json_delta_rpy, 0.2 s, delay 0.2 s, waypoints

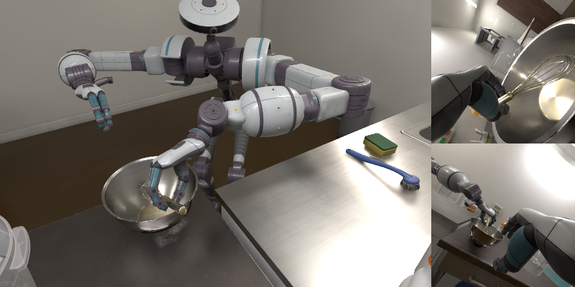R 669 -226 153, 44 44 -78, 55 56 62, 69, tips 21 13 153, 30 103 155, 6 103 154. L 888 91 90, 57 11 -81, -68 61 -40, 17, tips 22 -41 152, 30 -77 154, 6 -80 153. Camera 1346 365 616, -79 -25 -56, -27 96 -4

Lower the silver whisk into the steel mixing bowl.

{"right": {"position": {"x": -0.3, "y": -0.7, "z": 0.2}, "rotation": {"roll": 0.5, "pitch": -0.4, "yaw": 0.0}, "grip": 0.59, "thumb": {"thumb_x": 0.1, "thumb_y": -0.3, "thumb_z": 0.0}, "index": {"index_x": 0.0, "index_y": 0.2, "index_z": 0.0}, "middle": {"middle_x": 0.0, "middle_y": 0.2, "middle_z": 0.0}}, "left": {"position": {"x": -2.4, "y": -0.4, "z": 6.8}, "rotation": {"roll": 0.0, "pitch": -0.1, "yaw": -0.1}, "grip": 0.20, "thumb": {"thumb_x": 0.0, "thumb_y": 6.5, "thumb_z": 0.5}, "index": {"index_x": 0.0, "index_y": -4.9, "index_z": 0.5}, "middle": {"middle_x": 0.0, "middle_y": -3.9, "middle_z": 0.5}}}
